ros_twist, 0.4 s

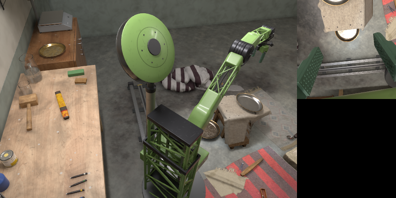R 1052 11 907, 0 0 -100, -48 -88 0, 85. Base. Camera -765 -429 2013, 53 49 -69, 67 -74 0

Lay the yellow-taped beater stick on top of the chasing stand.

twist: {linear: {x: 0.000, y: 0.000, z: 0.000}, angular: {x: 0.00, y: 0.00, z: 0.00}}
gripper: {position: 0.085}
cmd_vel: {linear: {x: -0.006, y: -0.008}, angular: {z: 0.083}}
